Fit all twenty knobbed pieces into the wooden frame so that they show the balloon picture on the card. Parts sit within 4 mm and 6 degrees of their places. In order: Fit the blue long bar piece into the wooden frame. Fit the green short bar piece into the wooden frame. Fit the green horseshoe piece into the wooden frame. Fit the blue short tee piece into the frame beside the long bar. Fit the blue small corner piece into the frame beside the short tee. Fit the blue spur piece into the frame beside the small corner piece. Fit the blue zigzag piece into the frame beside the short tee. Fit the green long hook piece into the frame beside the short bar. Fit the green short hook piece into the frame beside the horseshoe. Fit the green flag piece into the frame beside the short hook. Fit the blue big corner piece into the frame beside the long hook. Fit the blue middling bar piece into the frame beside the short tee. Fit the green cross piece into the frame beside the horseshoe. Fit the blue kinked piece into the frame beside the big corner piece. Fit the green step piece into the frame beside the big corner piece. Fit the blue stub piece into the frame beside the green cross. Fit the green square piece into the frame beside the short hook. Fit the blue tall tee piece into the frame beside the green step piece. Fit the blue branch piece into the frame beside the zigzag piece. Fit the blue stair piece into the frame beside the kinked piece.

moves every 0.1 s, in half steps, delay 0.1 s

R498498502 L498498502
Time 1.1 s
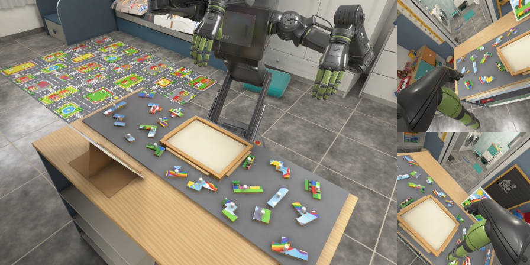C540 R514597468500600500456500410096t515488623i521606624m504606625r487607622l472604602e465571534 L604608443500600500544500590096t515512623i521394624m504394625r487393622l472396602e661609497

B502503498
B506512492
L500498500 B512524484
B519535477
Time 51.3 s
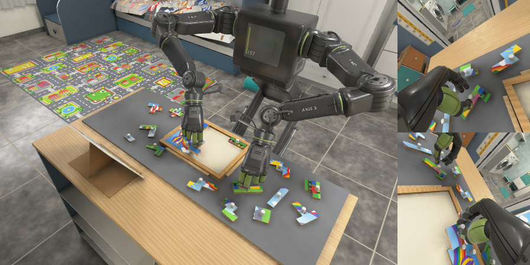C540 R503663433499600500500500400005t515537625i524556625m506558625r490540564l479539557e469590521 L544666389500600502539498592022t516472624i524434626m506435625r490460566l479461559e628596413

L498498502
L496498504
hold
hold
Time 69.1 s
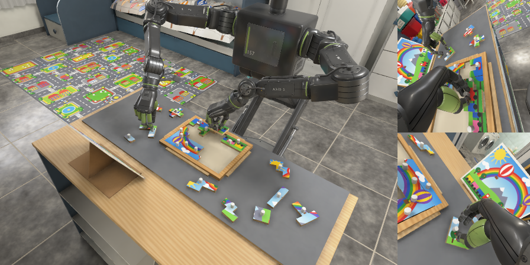C540 R457666463499600500475500403022t515528624i524565625m506565626r490541566l478539559e459587556 L524663456501600499597499476006t515465624i524442626m507445625r490460564l479460557e609590414

hold
hold
hold
hold
R504498500 L504498498
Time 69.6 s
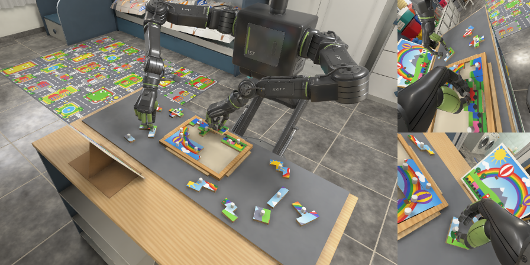C540 R457666463499600500475500403022t515528624i524565625m506565626r490541566l478539559e459587556 L523663455500600499597499475006t515465624i524442626m507445625r490460564l479460557e609590414

hold
L504498500
hold
hold
R502506502t500503499i500499500m500498499 L496500498502498502500
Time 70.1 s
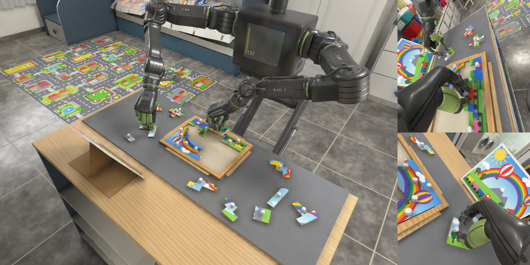C540 R457666463499600500475500403022t515528624i524565625m506565626r490541566l478539559e459587556 L524663455500600499597499476006t515465624i524442626m507445625r490460564l479460557e609590414

R504516502500500498500r500500498l501500499 L493504495504498504500
R504522502r500500499l501500500 L495508494502498502500
R502522500t500501500r500500499l500500499 L500512498
R502518500r500500499l500500499 L502516502
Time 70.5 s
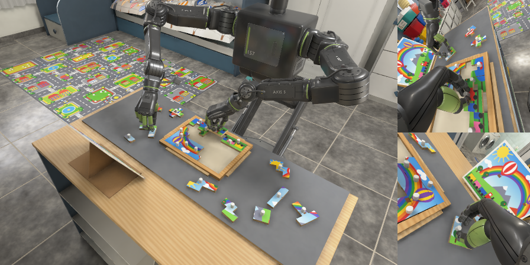C540 R458669463500600500475500403018t515531624i524565625m506564625r490541565l479539559e458589555 L523665454499600501597501477006t515465624i524442626m507445625r490460564l479460557e609592414

R502510502 L502518502
R502504502r500500498 L502518502
Rl500500499 L502514502
L502508502
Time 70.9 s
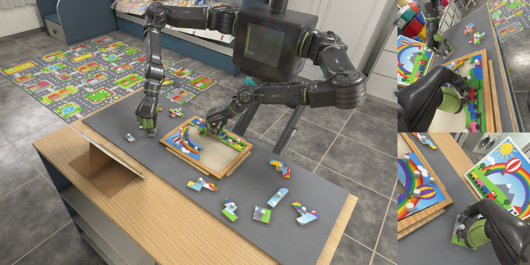C540 R458673463500600500475500403018t515531624i524564625m506564625r490541564l479539558e458590554 L523669454499600501597501477006t515465624i524442626m507445625r490460564l479460557e609595414

L502506504
L502504504
L502502502
L502502502
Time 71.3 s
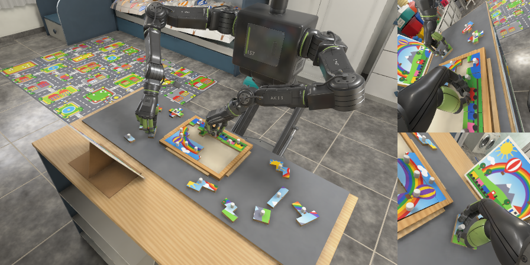C540 R458673463500600500475500403018t515531624i524564625m506564625r490541563l478539557e458590554 L523671455499600501597501477006t515465624i524442626m507445625r490460564l479460557e608596414

hold
hold
Rt500503500i500496500m500496500r500500503l501500502 L502498502500502500500t500499500m499500500
Ri500495500 Lm499500500
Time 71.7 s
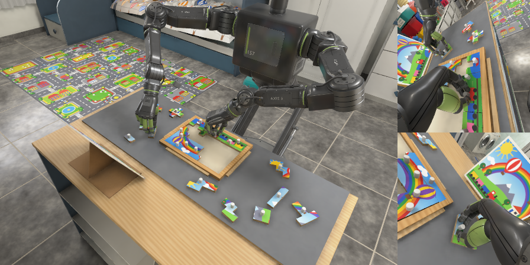C540 R458673463500600500475500403018t515531624i524564625m506563625r490541563l478539557e458590554 L523671455499600501597501477006t515465624i524442626m507445625r490460564l479460557e608597414

Ri500495500 Lt500501500i500499500m500499500
Rt500503500i500495500m500496500l500500501 Lt500503500i500496500m501497500
Ri500495500m500496500 Lt500506500i500494500m501494500
Rt500503500i500495500m500496500 Lt500507500i500493500m500489500r500500501l500500501
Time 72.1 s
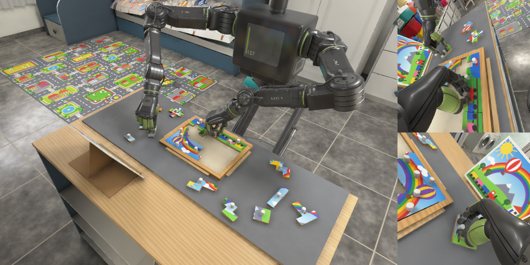C540 R458673463500600500475500403009t515534624i524558625m506558625r490541566l479539559e458590554 L523671455499600501597501476010t515466624i524440626m507443625r490460564l479460557e608597414

Rt500503500i500495500m500496500 Lt500504500r500500502
Rt500498500i500494500m500501500 Lm500495500
Rt500501499i499499499m500500499r500500499l500500499 Lm500499500l500501501
Rr500500498
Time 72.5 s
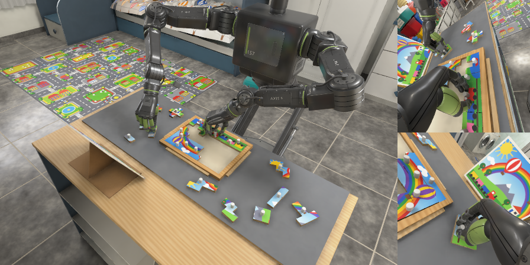C540 R458673463500600500475500403006t515534624i525553626m506557625r490541566l479539560e458590554 L523671455499600501597501476022t515472624i524435626m506434625r490460565l479460558e608597414

Rt500504500i499500499m500498500l500500498 Lr500500501
Rr500500498
Rt500503500
L502490500
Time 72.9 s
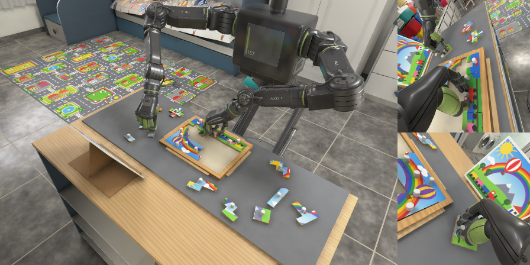C540 R458673463500600500475500403005t515535625i524554625m506557625r490540564l478539558e458590554 L523671455499600501597501476022t515472624i524434626m506434625r490460566l479461559e608597414

L502480500
Rm500498499 L504470498
R502496500 L507466493
R502484500 L519470474500498500500e530474497
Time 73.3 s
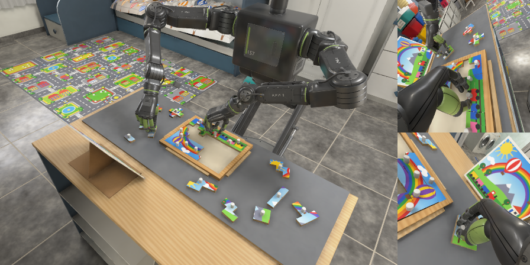C540 R458673463500600500475500403005t515535625i524554625m506556625r490540563l478539558e458590554 L523667454499600501597501476022t515472624i524434626m506434625r490460566l479461559e609594413

R502470500 L535480450e548476497
R506454499 L551490426500498500500e570484497
R512446497 L559496412500496500500
R531454487500506500500 L563498405
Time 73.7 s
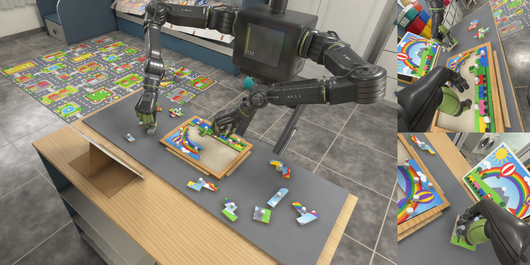C540 R458665462500600499475500403005t515535625i524554625m506556625r490540563l478539558e459588556 L531663442499600501597501478022t515472624i524434626m506434625r490460566l479461559e620589413

R558472476500512500500 L564500403500498500500
R583486465500518500500e508488445 L562500403500498498500
R598496460502522500500 L563500405500498498500
R604498455500522502500 L563498405500498500500
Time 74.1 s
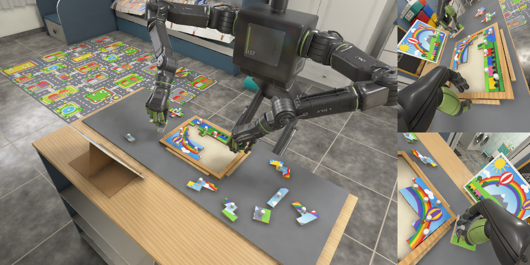C540 R472660456500600500465500406005t515535625i524554625m506556625r490540563l478539557e460584550 L545663420500600501598501480022t515472624i524434626m506434625r490460566l479461559e638591414

R606498455500524500500 L563500407498498500500
R604498457500524500500 L561498407498498498500e531506511
R604498459500522500500 L561500407500498498500
R604498457500522500500 L559504410500498498500
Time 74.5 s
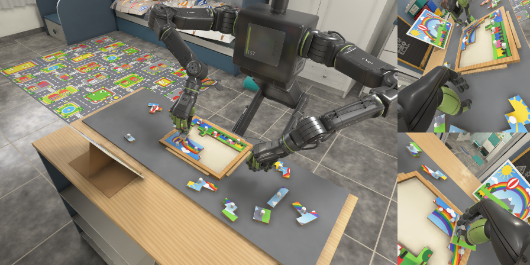C540 R496661446500600500449500414005t515535625i524554625m506556625r490540563l478539558e465585530 L559663399499600501598501482022t515472624i524434626m506434625r490460566l479461559e649595417

R604498457498524500500 L554510418498498498500
R604500457498524500500e580506401 L540510440
R602500457500524500500 L524506463
R598502460500522500500 L511502485
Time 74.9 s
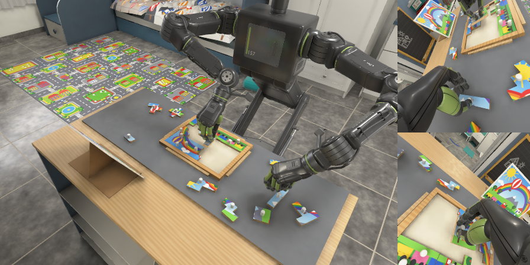C540 R519661436500600500434499425005t515535625i524554625m506556625r490540563l478539557e480587507 L570666383500600501599501483022t515472624i524434626m506434625r490460566l479461559e651598418

R595510462500520498500e580552436 L502498498500498500500
R570510473498514498500e558564456
R543508486498508500500e540548476
R517504494500504500500e519526490
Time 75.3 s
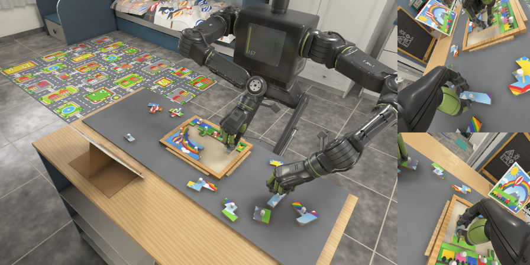C540 R537663428500600500425500434005t515535625i524554625m506556625r490540563l478539557e497595493 L571666381499600501599501484022t515472624i524434626m506434625r490460566l479461559e650598418

R504500500
R500498502498500500500
hold
hold
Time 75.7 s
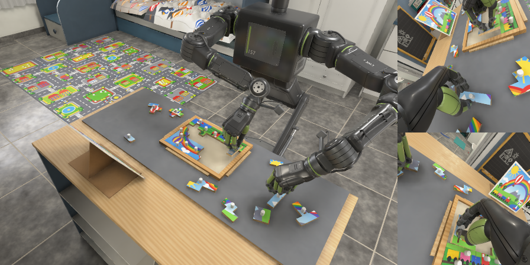C540 R538663427500600499424500435005t515535625i524554625m506556625r490540563l478539557e499599492 L570666381500600501599501484022t515472624i524434626m506434625r490460566l479461559e650598418

hold
hold
R498498504 L498496504
R496498504
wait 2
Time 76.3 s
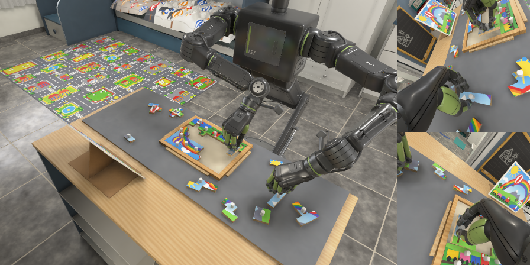C540 R538663427500600499424499435005t515535625i524554625m506556625r490540563l478539557e499599492 L570666382500600501599501484022t515472624i524434626m506434625r490460566l479461559e650598418

hold
R496498498506496501500 L500504504498500500500t501498500i500502500m500501500r500500499
R493502495510494503500e506510497 L503512506r500500498l500500499
R496508496506496501500e506524497 L503520506r500500499l501500500
R498514500e500526502 L500522504t500499500i500501500m500501500l500500499
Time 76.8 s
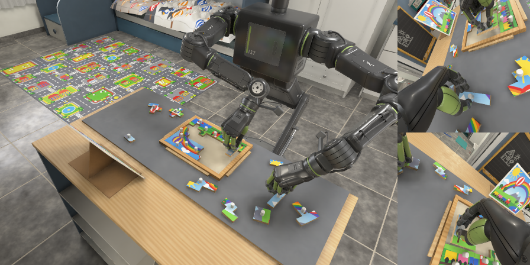C540 R537664427499600503425501434005t515535625i524554625m506556625r490540563l478539557e499599492 L571667382499600500599501484020t515470624i524436626m506435625r490460565l479461559e651599418

R498514500e502526502 L498516502m500501500r500500501l500500501
R498518502e506530499 L498512502
R500518504e504530502
R500514504e506524499 Lt500501500
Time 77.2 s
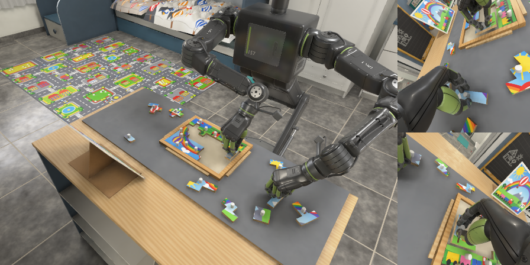C540 R537668426499600504426502433005t515535625i524554625m506556625r490540563l478539557e499605492 L571672382500600501599500484018t515469624i524437626m506436625r490460566l479461559e650600418

R502508504e506520499
R504504504e504520502
R504504504e508520499
R502502502e504516502
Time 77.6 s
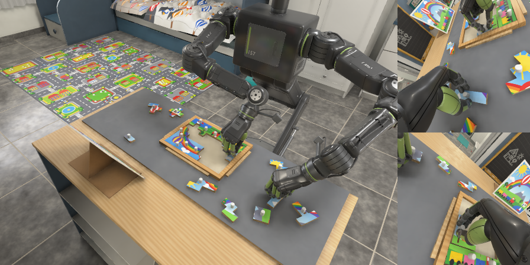C540 R537670427499600504426502433005t515535625i524554625m506556625r490540563l478539557e500610493 L571672382500600500599500484019t515470624i524437626m506436625r490460566l479461560e650600418

R502502502e502510502
Re504506500
hold
hold
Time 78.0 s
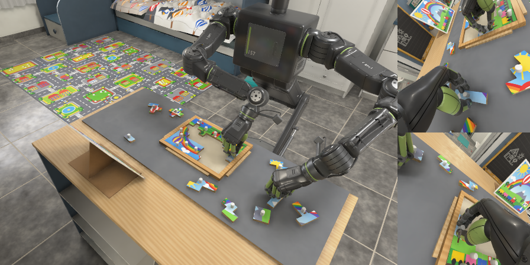C540 R538671427499600504426502433005t515535625i524554625m506556625r490540563l478539557e500613493 L571672382500600500599500484019t515470624i524437626m506436625r490460566l479461560e650600418

hold
Rt500502500i500499500m500499500 Lt500496500i500506500m500505500
Rt501500500i500501500m500499500
Rt500498500i500502500m500502500 Lt500496500i500506500m500505500
Rt500496500i500505500m500504500 Lt500496500i500506500m500505500
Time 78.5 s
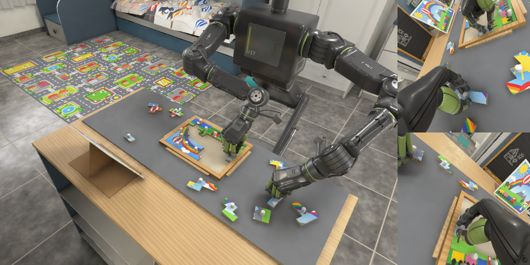C540 R538671427499600504426502433005t515535625i524554626m506557626r490540563l478539557e500613493 L571672382500600500599500484013t515468624i524441626m506439625r490460566l479461560e650600418

Rt500491500i500511500m500509500r500500501l500500501 Lt500496500i500506500m500505500
Rt500494500m500508500r500500502 Lt500496500i500506499m500505500
Rt500497500l500500502 Lt500499500i500503499m500501500
Rm500501500 Lt500498499r500500499l500500499
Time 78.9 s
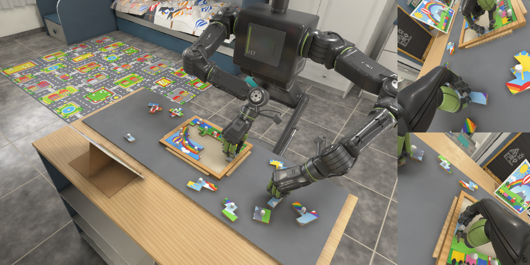C540 R538671427499600504426502433021t515528625i524563625m506564626r490540564l478539558e500613493 L571672382500600500599501484005t515465625i524446626m507444626r490460566l479461560e650600418

Rr500500501 Lm500500499
Lt500497499m500501499r500499498l500500498
hold
hold
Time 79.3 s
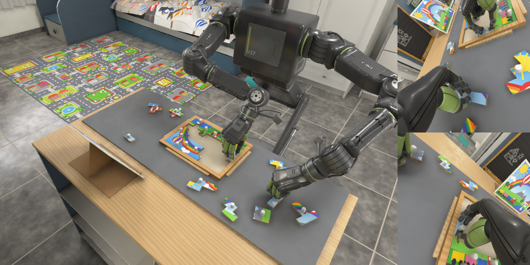C540 R538671427499600504426502433022t515528625i524565625m506565626r490540566l478539559e500613493 L571672382500600500599500484005t515465624i524447626m507444625r490460565l478461558e650600418

R500492502
R500484502
R498474504
R497466506
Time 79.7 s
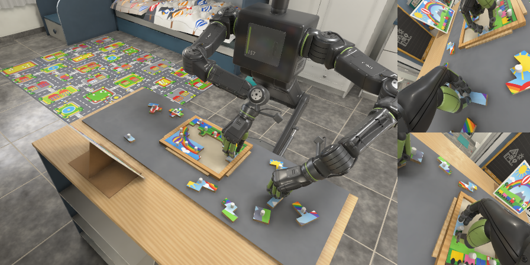C540 R538669427499600504426502433022t515528625i524565625m506565626r490540566l478539560e500612493 L571672382500600500599500484005t515465624i524447626m507444625r490459564l478461558e650600418

R488468517500496500500 L500490504
R473476535500490500500 L500478504
R455484555500486500500 L498462502
R441494570500482498500 L496450504500498500500
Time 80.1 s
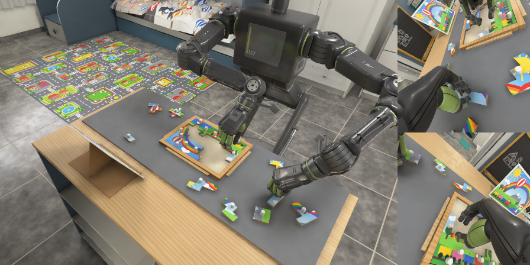C540 R534664432498600504429502429022t515528625i524565625m506565626r490540566l478539560e495608496 L571669382500600500599501484005t515465624i524447626m507444625r490459564l478461558e650600418

R434498579498478498500 L486452516500490500500
R434498581498476498500e417500589 L469462533500478500500e507476505
R439498577500478498500 L457478547500468500500e498468500
R447498568500482500500 L449490553500462500500e490468497
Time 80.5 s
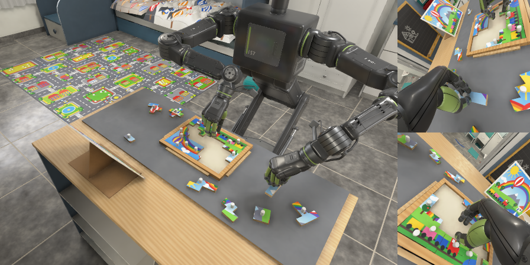C540 R519663449499600502442501419022t515528625i524565625m506565626r490540566l478539560e476607513 L566661387500600501600500495005t515465624i524447626m507444625r490459564l478461558e652595419

R450498561500484500500 L445496556500460500500
R452500557500484500500 L446496558500462502500
R454500557500484500500 L448496558500462502500e465488490
R454498557500484498500 L447498556500462500500e456502486
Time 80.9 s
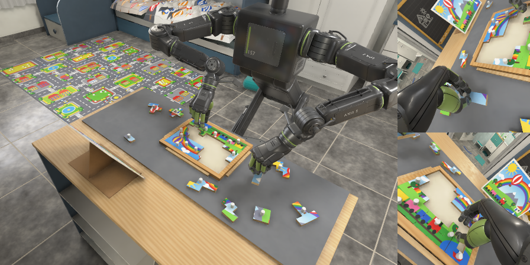C540 R508663462499600501453501412022t515528625i524565625m506565626r490540566l478539560e464605532 L554660399500600500597500524005t515465624i524447626m507444625r490459564l478461558e649589417

R450498561500484498500 L442498558500458500500e444502484
R444498566500482498500 L434498563500452502500
R439498573500480500500 L429496568500448502500
R436498577498478500500 L427494572500446502500
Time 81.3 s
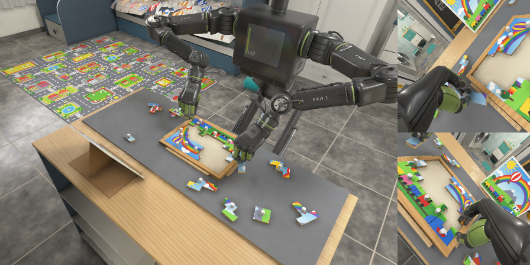C540 R497663476500600501465501406022t515528625i524565625m506565626r490540566l478539560e458603555 L541661412500600501584500555005t515465624i524447626m507444625r490459564l478461558e636589414

R438504579498478498500 L425496576500444502500e361504500
R439508577498478498500 L423498576500444502500e351500513
R450510561498482500500 L423498574500444500500e352508527
R466510540500488500500 L425500574502444500500e352518545
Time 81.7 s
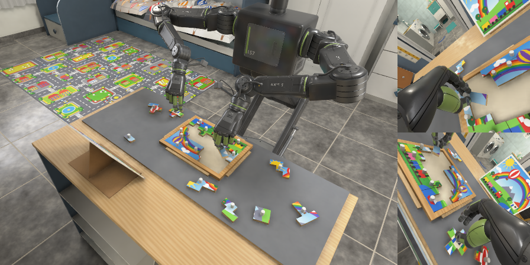C540 R483665492500600499481499402022t515528625i524565625m506565626r490540566l478539560e461600584 L524660428499600500554500584005t515465624i524447626m507444625r490459564l478461558e607590414

R482506520 L429504572502446500500e363518558
R495500507e503498510 L432506567500450500500
L446508558498458500500
L464506540498472502500
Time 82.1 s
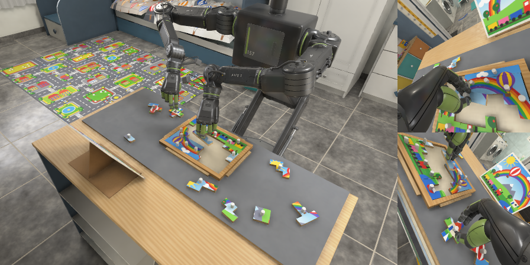C540 R479666496500600499485500401022t515528625i524565625m506565626r490540566l478539560e464599592 L508661444500600501517499598005t515465624i524447626m507444625r490459564l478461558e577594426

L484508522500486502500
hold
R504496500 L500498502
L502496500500500500500
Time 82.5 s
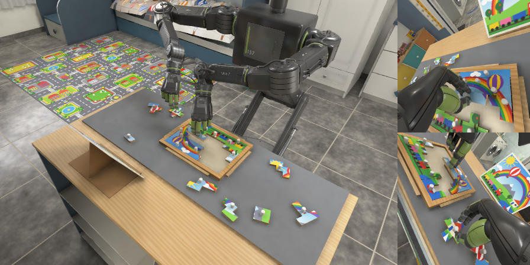C540 R480666496500600500485500401022t515528625i524565625m506565626r490540566l478539560e464599592 L504663448499600501507499600005t515465624i524447626m507444625r490459564l478461558e569597433

hold
L502498500
hold
hold
R506498499 L504500498
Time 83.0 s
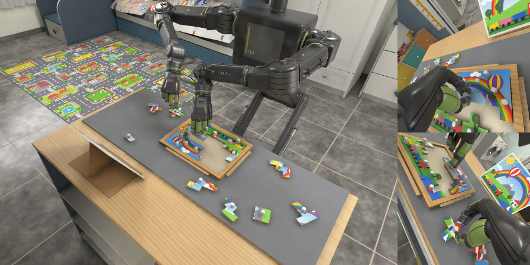C540 R480666496500600500485500401022t515528625i524565625m506565626r490540566l478539560e464599592 L504663448499600501507499600005t515465624i524447626m507444625r490459564l478461558e569597433

hold
hold
R502500500t500502500i500499500m500499500 L504498500
R504508500i500498500 L508500497502494500500
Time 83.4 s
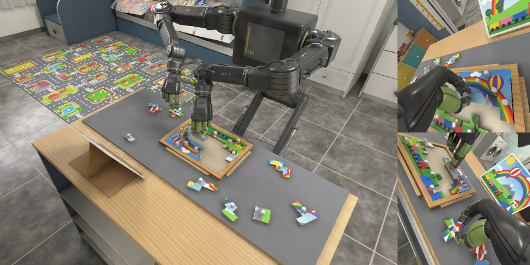C540 R480666496500600500485500401022t515528625i524565625m506565626r490540566l478539560e464599592 L504663447499600501507499600005t515465624i524447626m507444625r490459564l478461558e569597433

R504516500500498502500 L510502497502490498500
R504522500 L506508497
R504524500 L504512500500498500500
R502518500 L502516500
